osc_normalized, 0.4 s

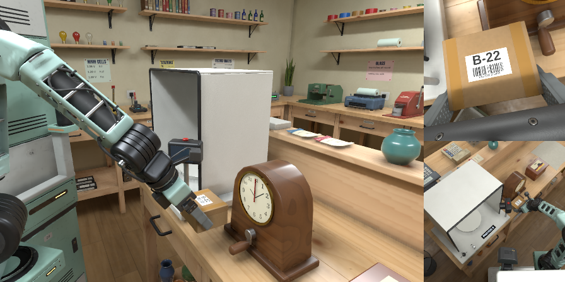R 622 56 985, 42 40 -82, 70 -72 0, 97. Camera 795 -479 1329, -24 93 -28, 97 25 1

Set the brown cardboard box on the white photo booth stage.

[-0.037, -0.033, 0.104, 0.000, 0.000, 0.000, -0.72]
